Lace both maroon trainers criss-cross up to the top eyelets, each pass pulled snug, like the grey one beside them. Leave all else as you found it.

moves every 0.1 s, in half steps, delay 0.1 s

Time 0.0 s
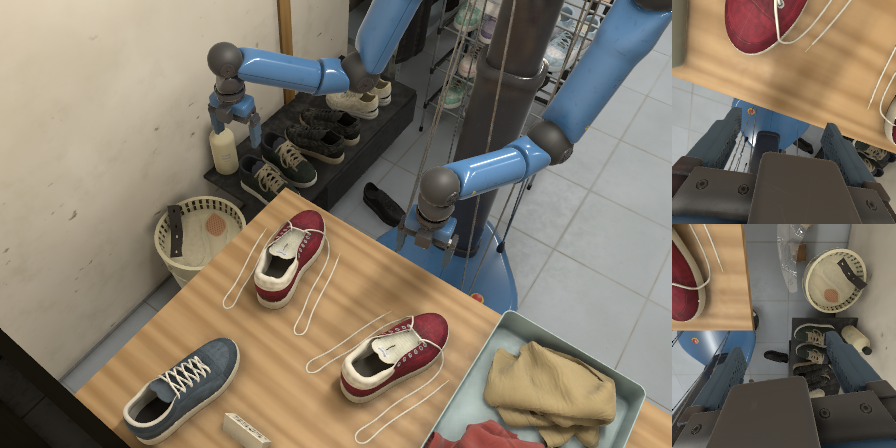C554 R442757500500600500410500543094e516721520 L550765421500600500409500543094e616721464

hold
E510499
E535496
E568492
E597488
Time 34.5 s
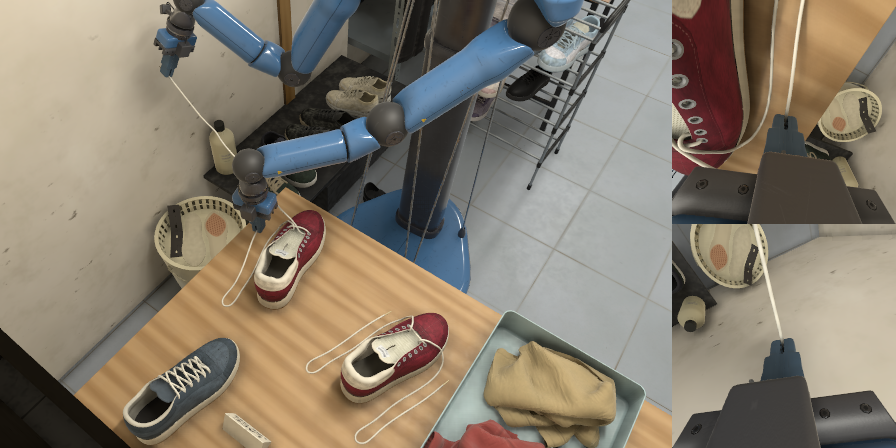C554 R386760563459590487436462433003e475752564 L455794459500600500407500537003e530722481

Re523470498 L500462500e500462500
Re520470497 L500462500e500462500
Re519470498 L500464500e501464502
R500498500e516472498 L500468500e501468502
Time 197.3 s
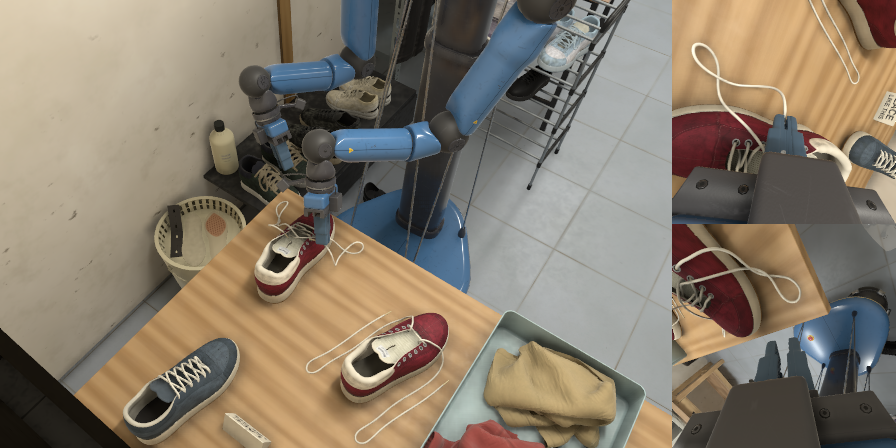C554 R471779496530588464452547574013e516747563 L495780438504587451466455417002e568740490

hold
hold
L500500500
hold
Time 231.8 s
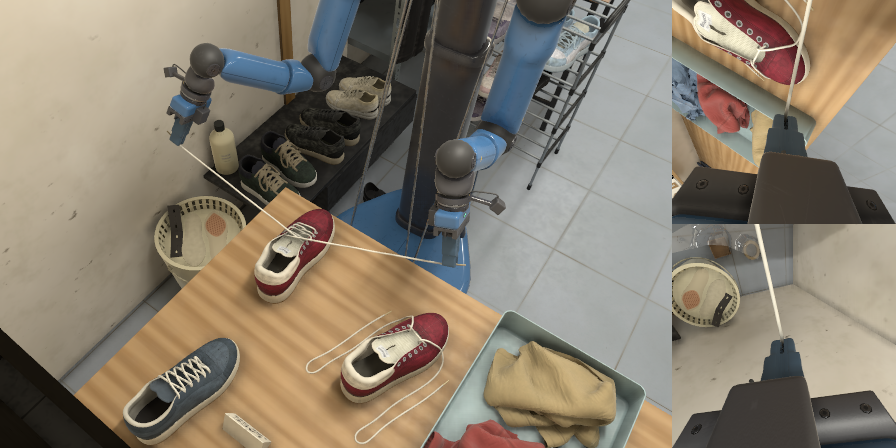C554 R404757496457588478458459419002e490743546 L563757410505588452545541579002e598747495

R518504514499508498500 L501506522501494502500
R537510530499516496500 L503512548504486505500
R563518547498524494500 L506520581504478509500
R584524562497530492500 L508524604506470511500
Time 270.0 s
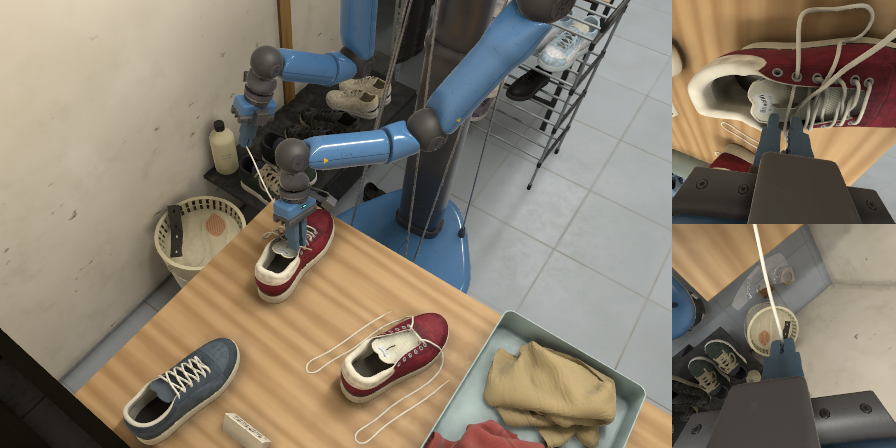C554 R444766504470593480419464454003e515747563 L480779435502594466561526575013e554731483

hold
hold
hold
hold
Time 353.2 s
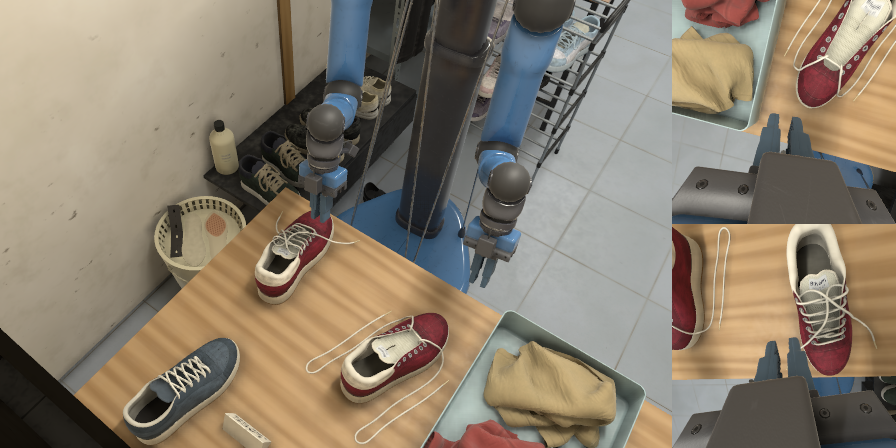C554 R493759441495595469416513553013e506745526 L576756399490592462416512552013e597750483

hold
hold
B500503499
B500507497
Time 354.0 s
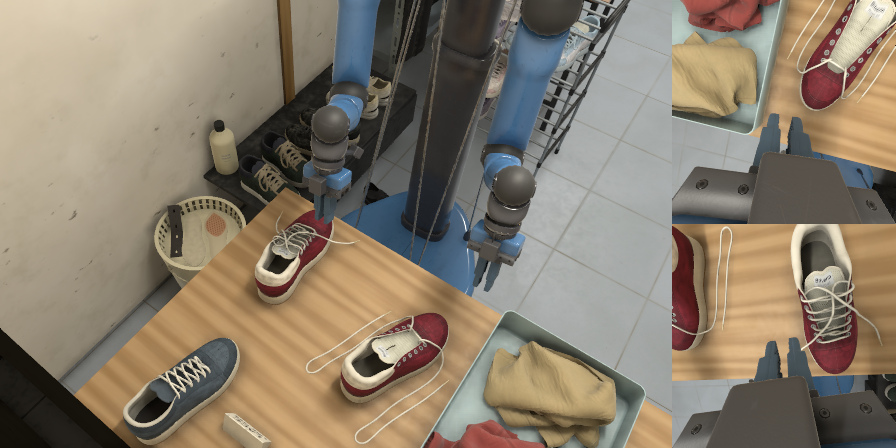C554 R497759439495595469417513555013e513745524 L579756395489592462417513554013e603750478

B498535485
B498538483
B498543482
B498546480
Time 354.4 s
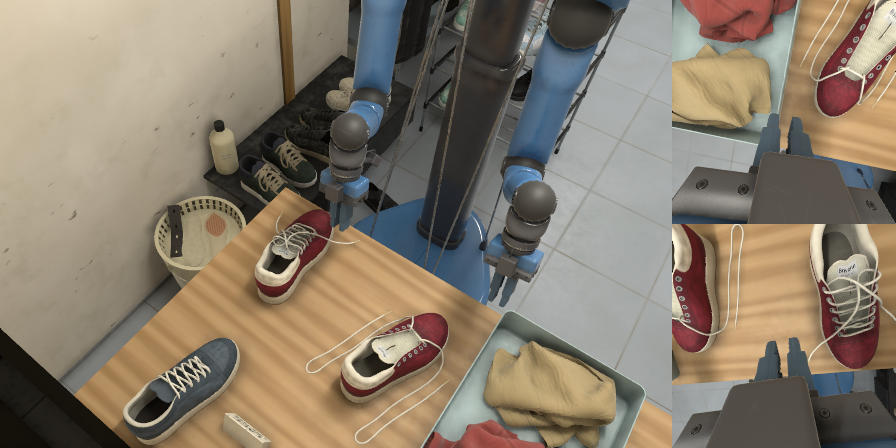C554 R505759434493595470420513558013e523745519 L585756387488592463420513558013e611750471

B498550478
B498552477
B498555477
B498556476
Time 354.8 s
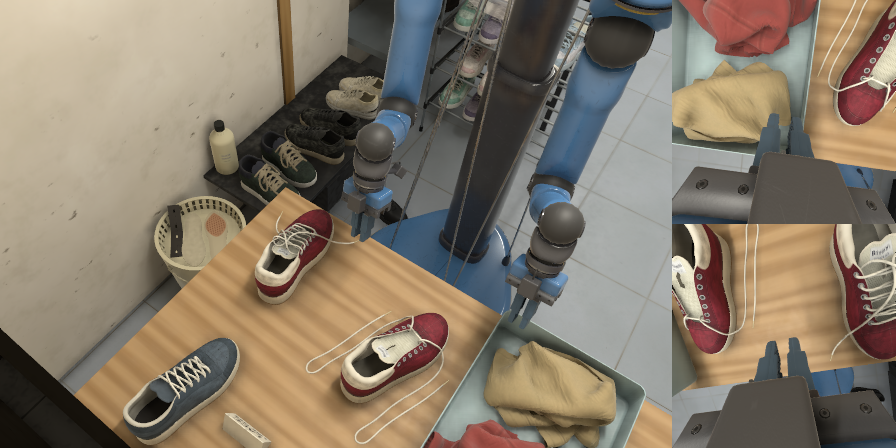C554 R517759427491595470424513564013e540745511 L593756374485592464424513563013e624750457

B498557475
B498557475
B498557475
B498556475
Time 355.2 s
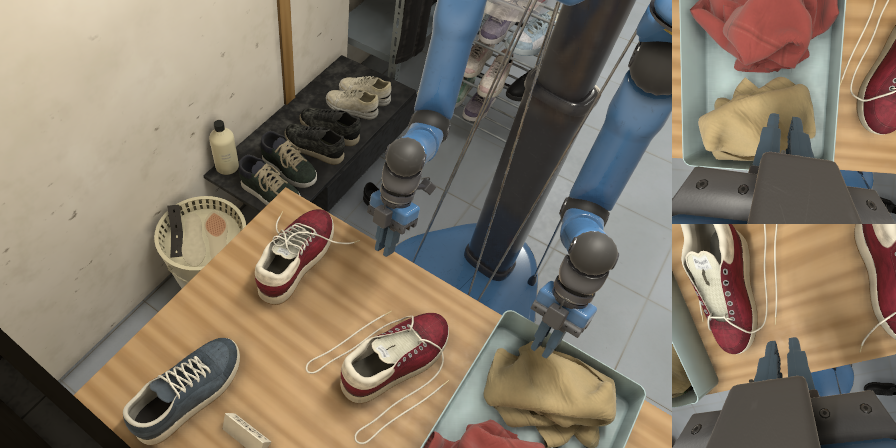C554 R530759418489595471429513569013e558745500 L602756359482592465429513569013e639750439

B498555476
B498553478
B498550479
R499500502 B499547479
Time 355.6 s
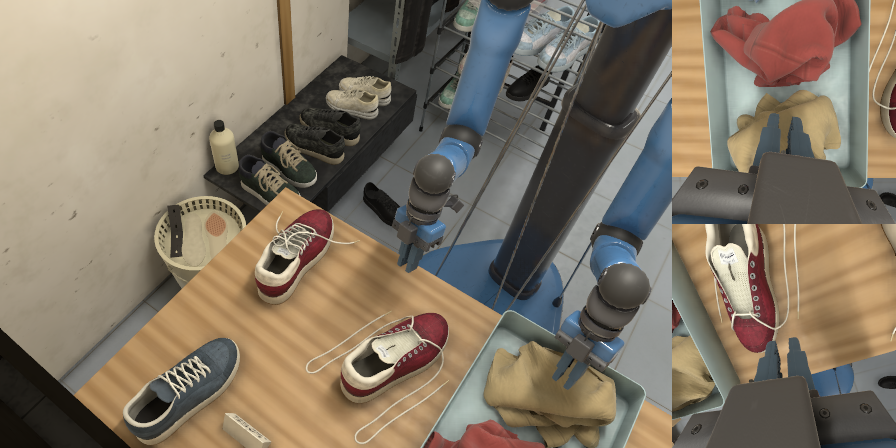C554 R542759407487595472435513575013e579745485 L609756343480592467435512575013e654750417

B499543480
B498539483
B498535485
B498531487
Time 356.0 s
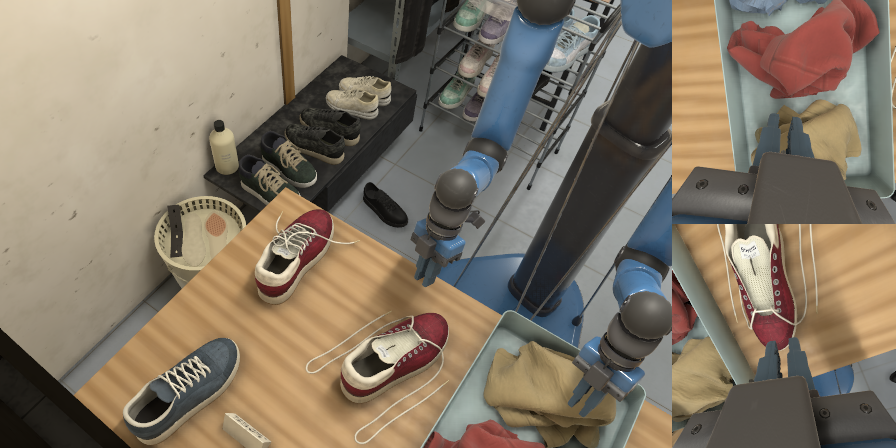C554 R550759399485595473439513578013e591745475 L613756331478592468439512578013e662750404

L501498503 B499525489
B499520491
B499514494
B499509496
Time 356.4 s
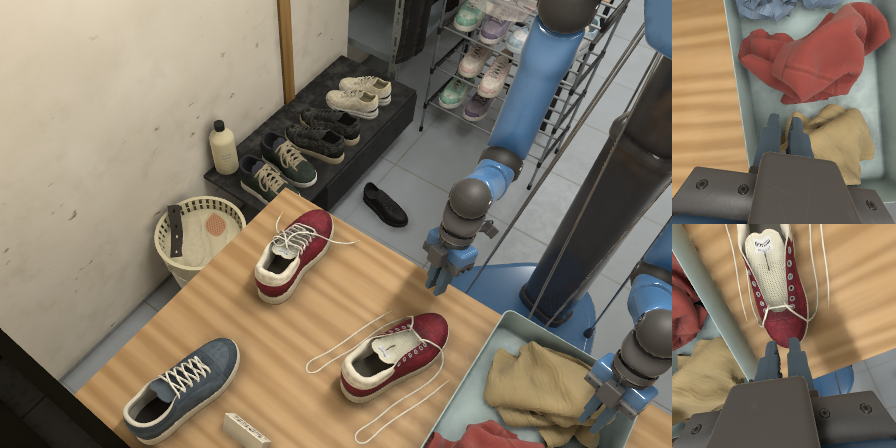C554 R554759395484595473441513580013e596745471 L615756326477592469441512580013e665750397

hold
hold
hold
hold
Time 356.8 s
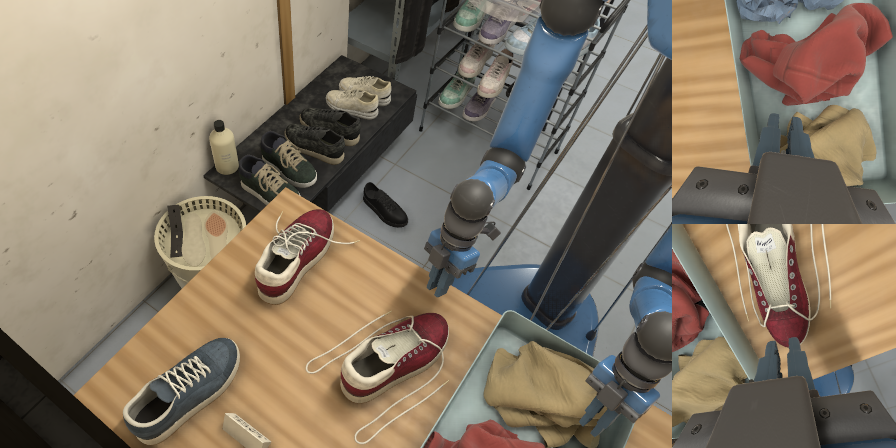C554 R554759395484595473442513580013e598745469 L615756325477592469441513580013e666750396

hold
hold
R505500480504498498500
R507500457509498494500
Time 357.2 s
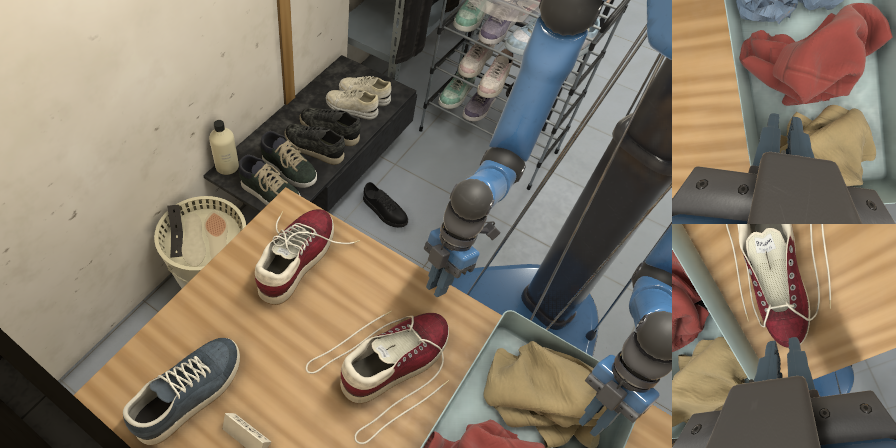C554 R554759393485595474441513580013e597744468 L615756325477592468441513580013e666750396

R510498429512496491500
R514502408518494490500
R516516400521496489500
R516534404521496489500
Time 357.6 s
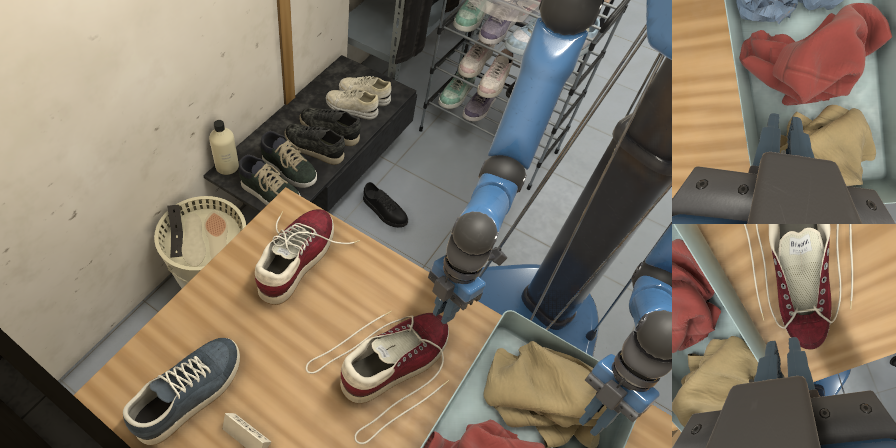C554 R556760378492598484440508579013e593738455 L615756325477592468441513580013e666750396

R513558424517496491500
R511578448511498493500
R506592471508498495500
R502598485504498498500
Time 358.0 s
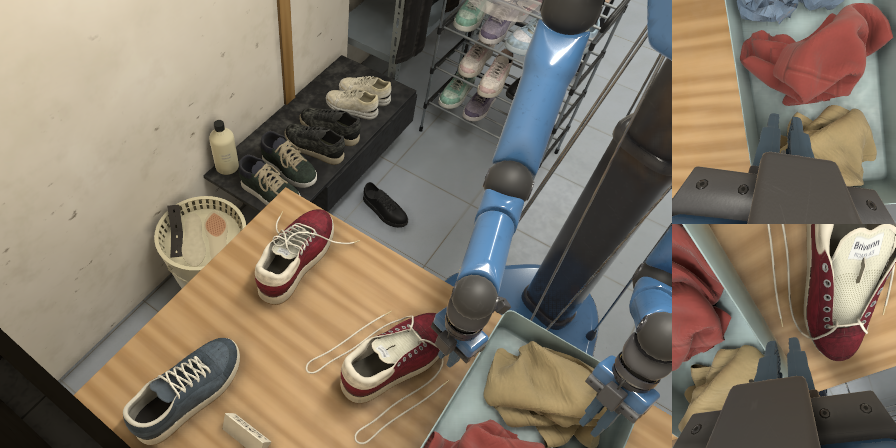C554 R559774363499600497438502579013e590725439 L615756325477592468441513580013e666750396

R501600491503500499500
R501594491
R500572493500500500500
R499548497500500500500
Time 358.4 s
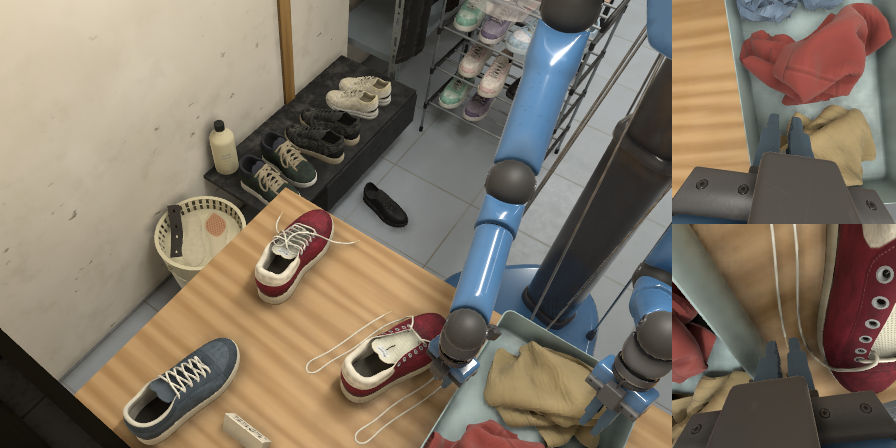C554 R560796360500600500438500578013e589717432 L615756325477592468441513580013e666750396

R500524500500500500500
hold
hold
hold
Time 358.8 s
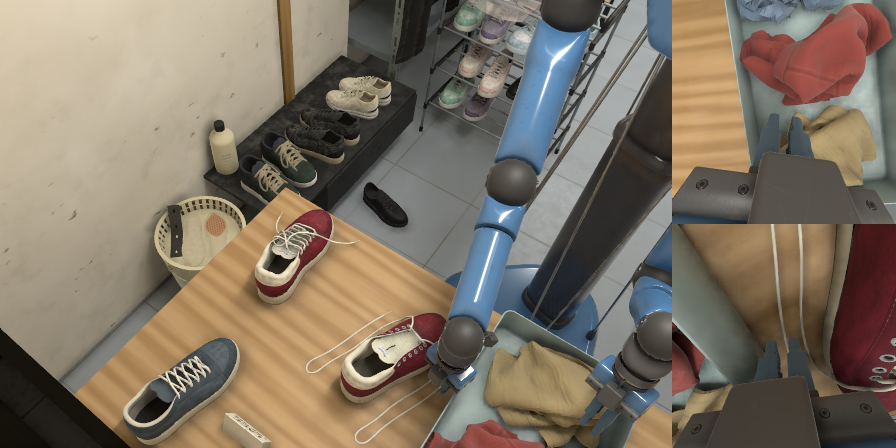C554 R560799360500600500438500578013e588715431 L615756325477592468441513580013e666750396

hold
R497512501500504500500
R496524502500508500500
R498524503497506501500
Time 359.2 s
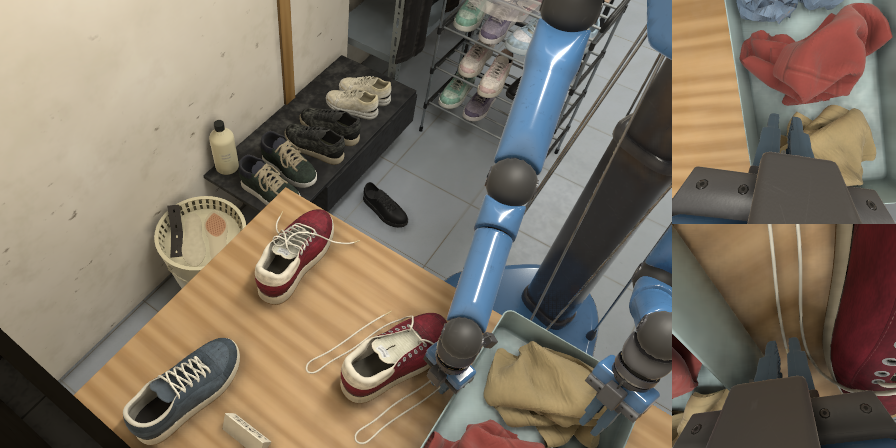C554 R559802361500600500440500580013e587712429 L615756325477592468441513580013e666750396

R499522502
R501520503496500502500
R500512500
R502508501
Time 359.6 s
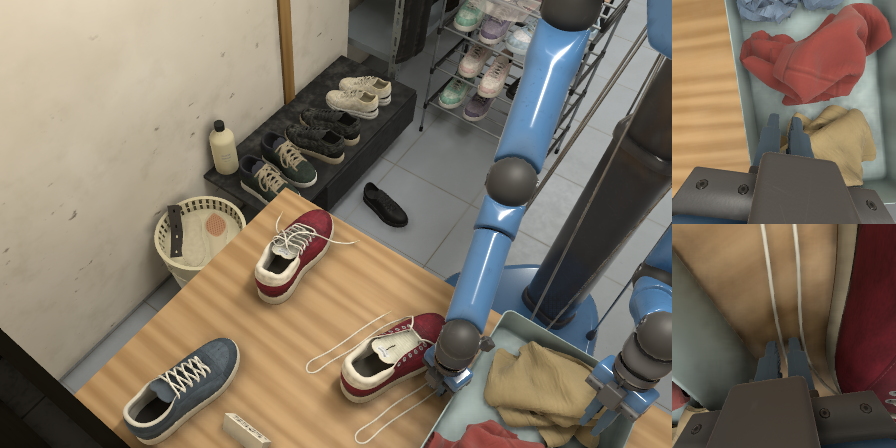C554 R559806361499600498441501581013e587712429 L615756325477592468441513580013e666750396

hold
R500502500
R500500500498500499487
hold
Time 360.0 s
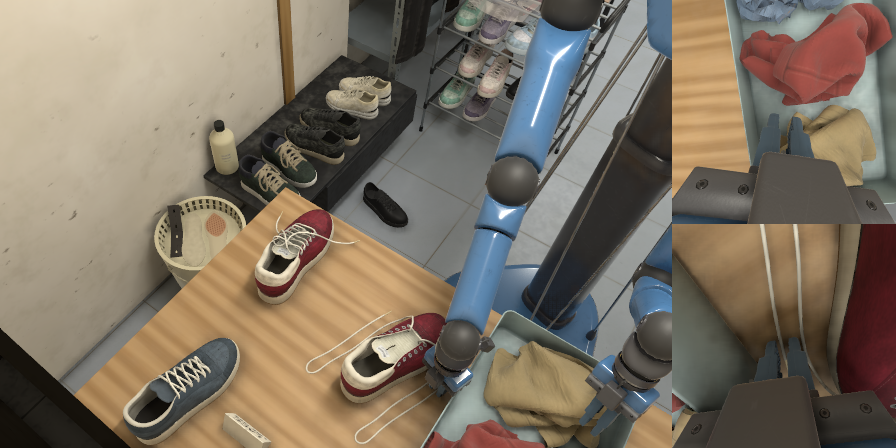C554 R559806361499600498441501581013e586710427 L615756325477592468441513580013e666750396

R499500502500500500500
R500500500
hold
hold
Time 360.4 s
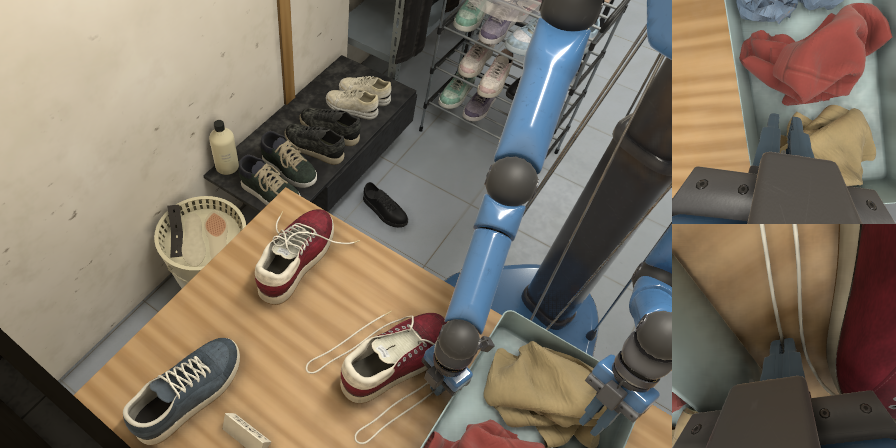C554 R559806361499600497441502581003e586711428 L615756325477592468441513580013e666750396

hold
R501492503503500499500
R500484500
R500472500503500499500
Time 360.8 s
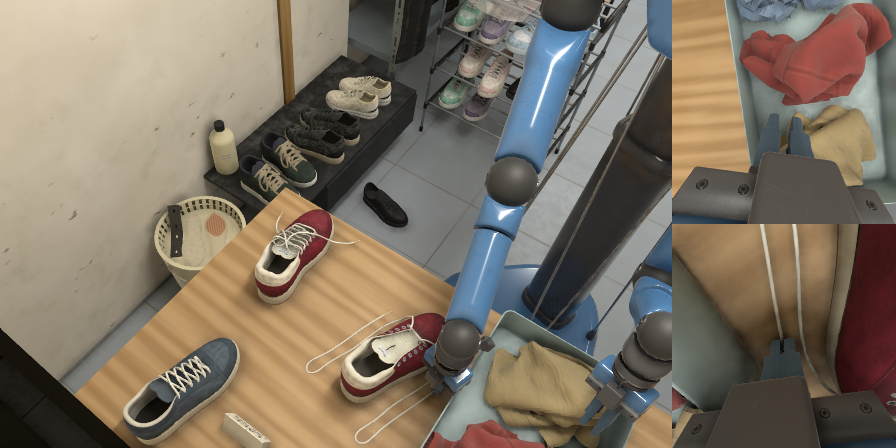C554 R559805361499600498441501581003e587712429 L615756325477592468441513580013e666750396

R500464500504500498500
R500472500
hold
hold
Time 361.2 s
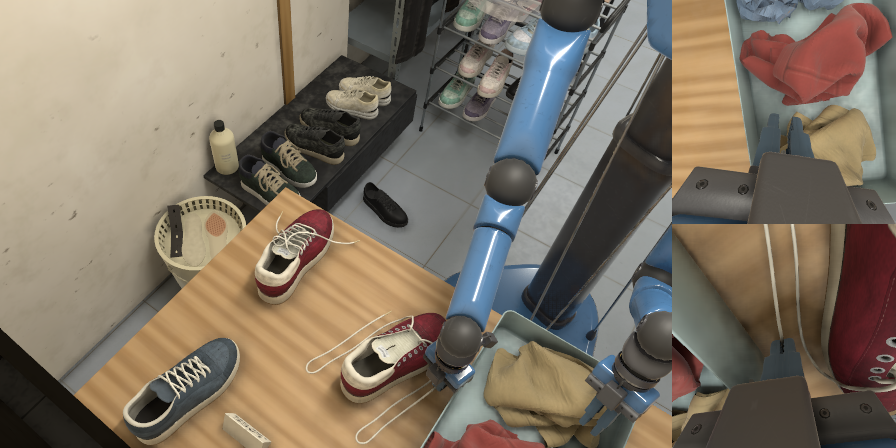C554 R559799361500600500441500581003e587715431 L615756325477592468441513580013e666750396

R500500500
hold
hold
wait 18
R499464502
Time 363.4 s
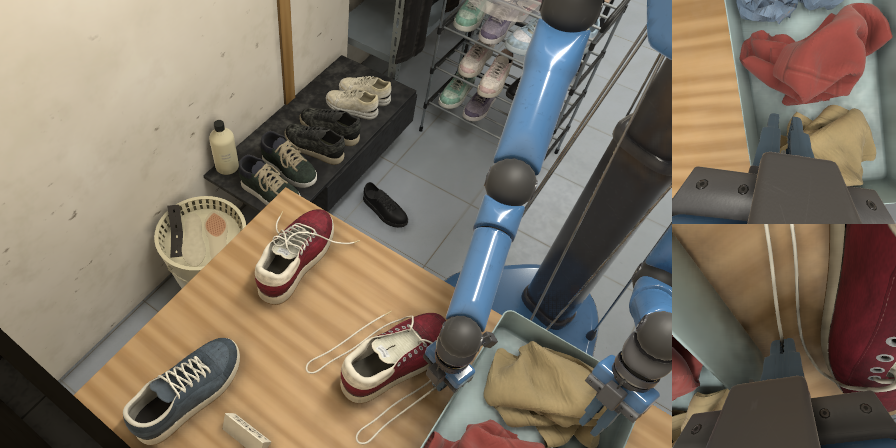C554 R559800361500600500441500581003e588715431 L615756325477592468441513580013e666750396

R501424503
R502398508499502502500
R499384513496502502500
R496386521491498504500
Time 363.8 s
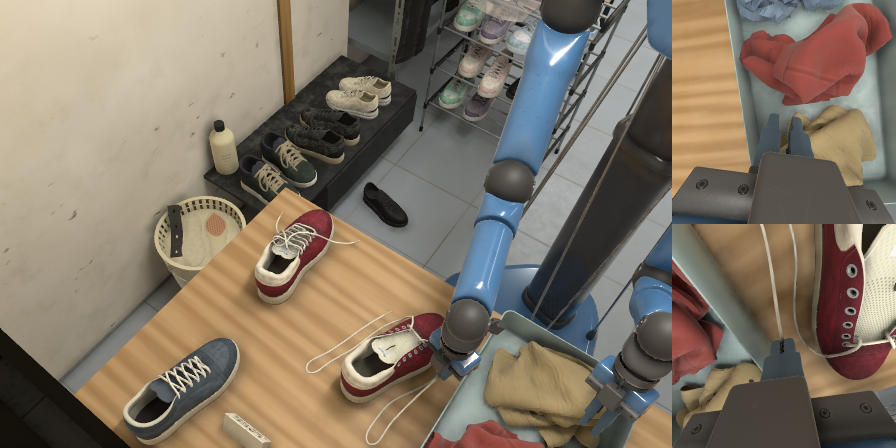C554 R559782362499600498442501581003e589722436 L615756325477592469441513580013e666750396

R494392529484494507500
R493398538477492512500
R488402547472490516500
R485406556470488519500
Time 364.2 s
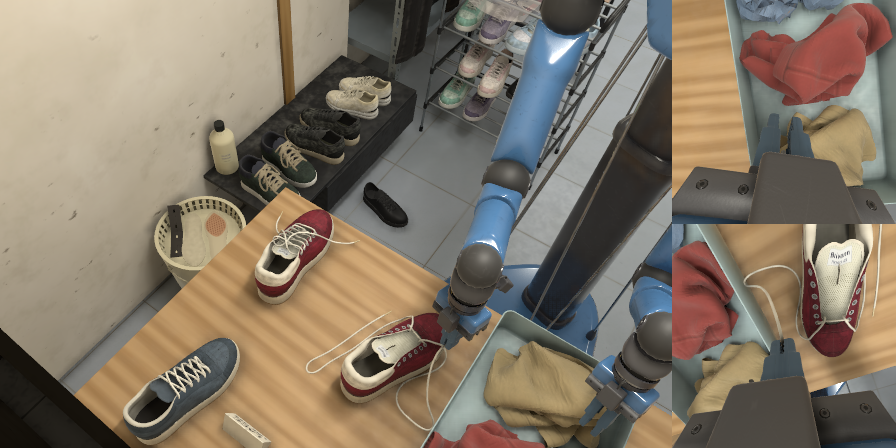C554 R557759368492598483438509578003e591730445 L615756325477592469441513580013e666750396

R477408568469484524500
R467416581473482528500
R454430591482480534500
R445448598492478537500
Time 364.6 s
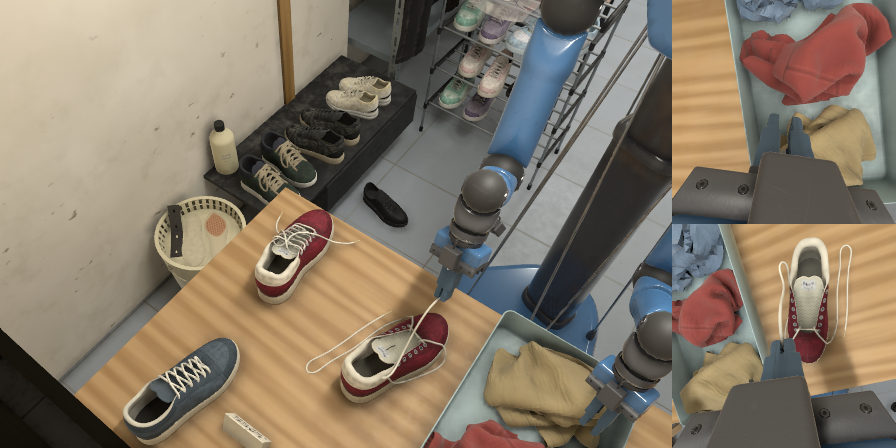C554 R551739384478589461427511567003e593739458 L615756325477592469441513580013e666750396

R440464604502476536500
R435478608510476534500
R430486607515478533500
R430492607521480531500
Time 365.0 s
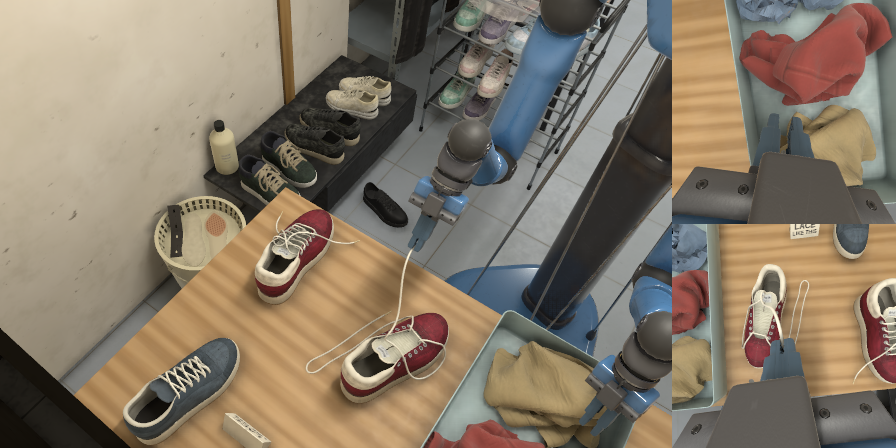C554 R536732410462582457415486550003e593745473 L615756325477592469441513580013e666750396

R434496609525480529500
R437496612527480528500
R441500614530480528500
R444502616534480525500
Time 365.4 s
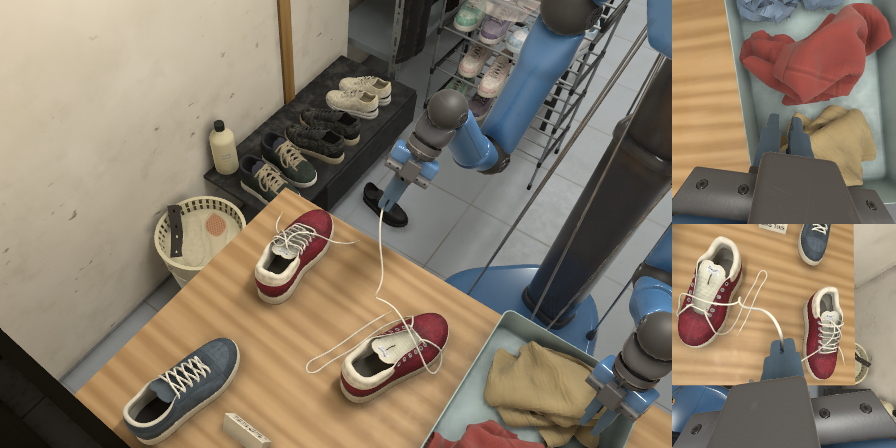C554 R524731431452580465414463534003e592747480 L615756325477592469441513580013e666750396

R447506618537482520500
R451508620539482517500
R455510620539480512500
R459514622540480510500
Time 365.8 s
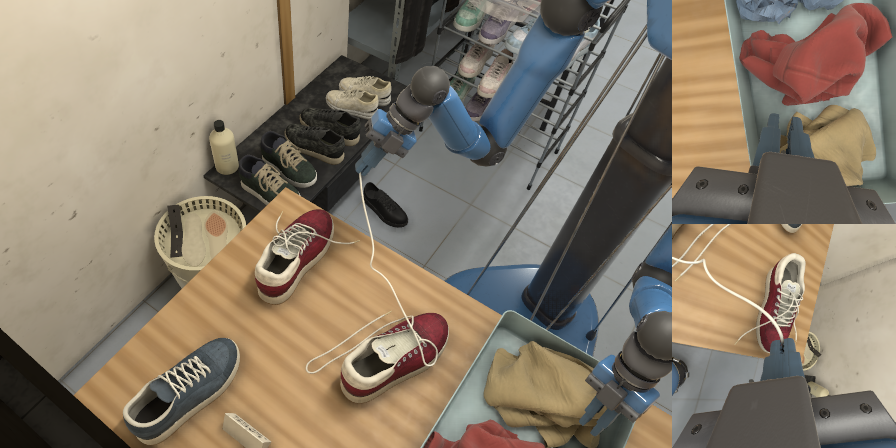C554 R512733459445581480417444505003e591748489 L615756325477592469441513580013e666750396

R460518623543482507500
R463518623543482503500
R466516622542480497500
R472516604535484496500
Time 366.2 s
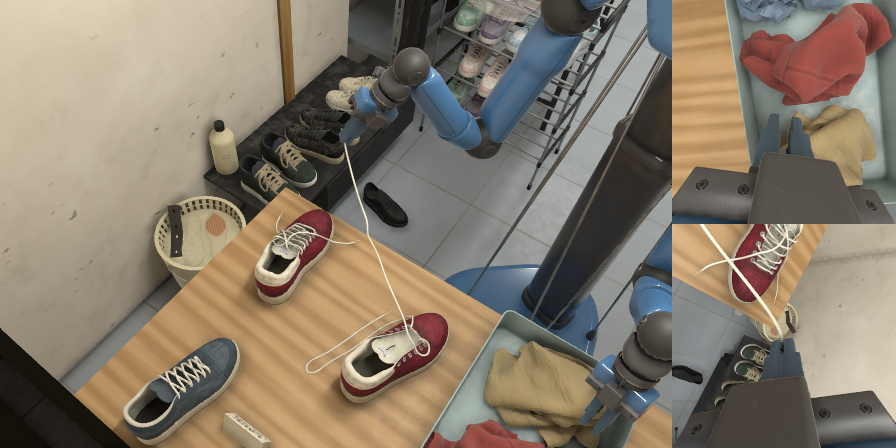C554 R505736483444583495419444479003e590748494 L615756325477592469441513580013e666750396

R484510558520492498500
hold
hold
hold
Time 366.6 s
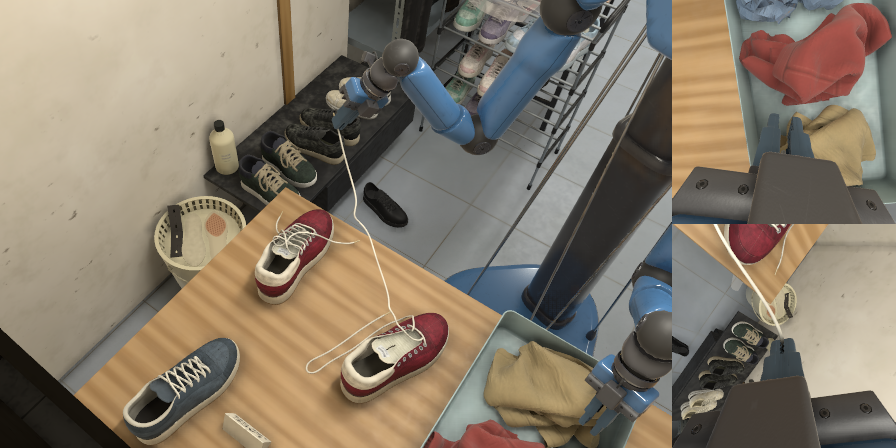C554 R502738493445584502420449468003e588748496 L615756325477592468441513580013e666750396

hold
hold
hold
R488506547514492497500
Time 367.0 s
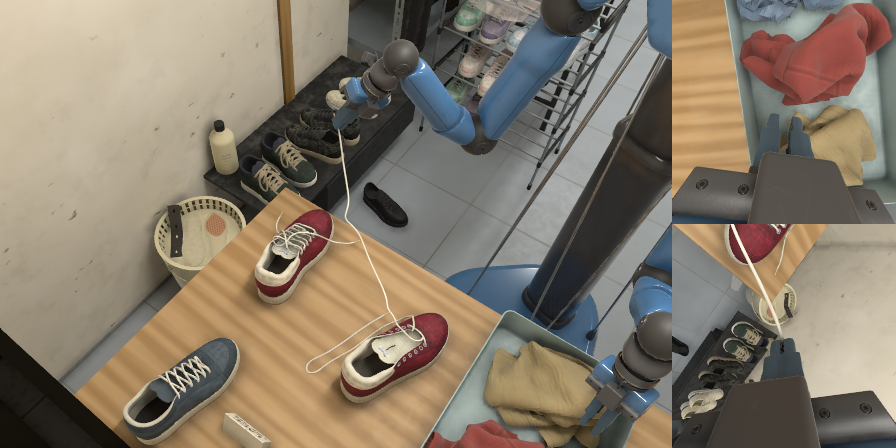C554 R502738493446584502420449468003e588748496 L615756325477592468441513580013e666750396

R477512589527484493500
R475512588523488493500
R480508567513494494500 L497498505
R484504549 L483500516502500501500
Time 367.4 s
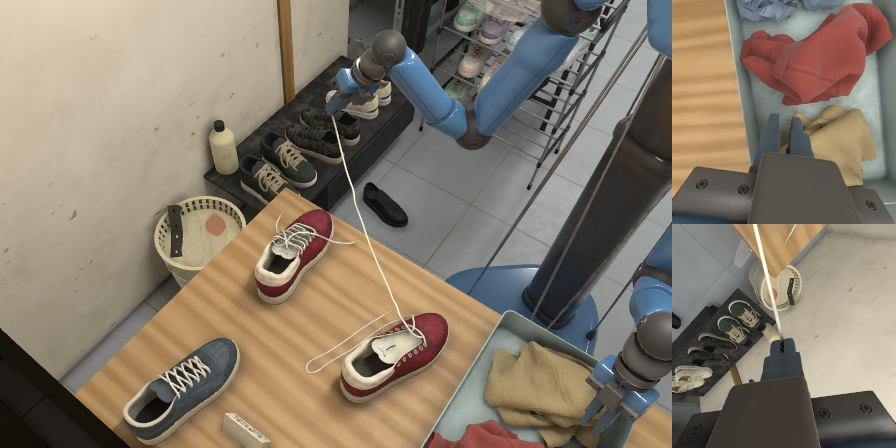C554 R498740509449585510421458455003e585747500 L615756325477592468441513580013e666750396

R486502534500498500500 L465502530504502500500
R491502518 L442502554508504502500
R499500509500500500500 L421502572510504503500
R516508508498504499500 L411502582510504503500
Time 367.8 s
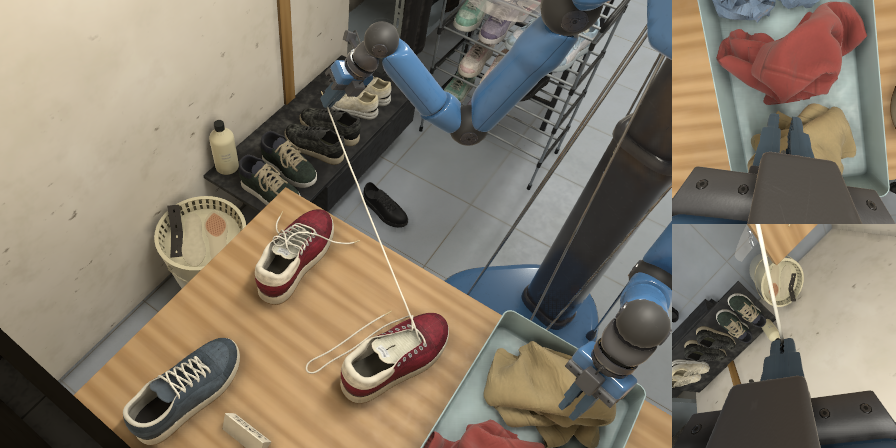C554 R496741515449586510422459454003e583746503 L603757337475593474443508582013e663750397

R535518512497508498500 L407502584509504505500
R556530520496512495500 L406502586510504506500
R575540527494516494500 L406502586512504503500
R587546530491518495500 L406502586512504500500
